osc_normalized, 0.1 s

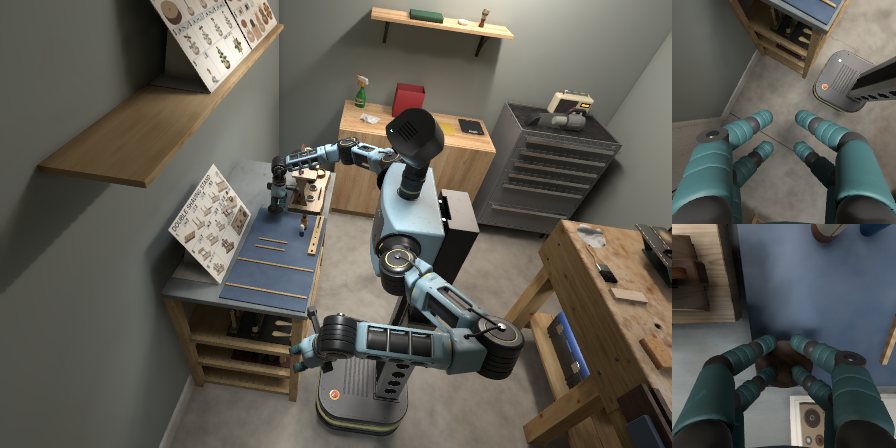R 519 -418 78, 1 0 -100, 4 100 0, 12, tips 18 -14 131, 19 14 131, -19 15 131, -19 -15 131. L 264 419 340, 24 -26 -93, -87 -48 -9, 21, tips 19 18 131, 19 -19 131, -19 -19 131, -19 18 131. Base. Camera 245 834 1155, 0 -74 -67, -99 -10 11

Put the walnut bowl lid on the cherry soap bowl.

[0.005, 0.021, 0.154, 0.000, 0.000, 0.000, 0.78, 0.000, 0.000, 0.000, 0.000, 0.000, 0.000, 0.000, 0.000, 0.000, 0.000, 0.000, 0.000, 0.000, 0.000, 0.000, 0.000, 0.000, 0.000, 0.62, 0.000, 0.000, 0.000, 0.000, 0.000, 0.000, 0.000, 0.000, 0.000, 0.000, 0.000, 0.000, 0.000, 0.000, 0.000]
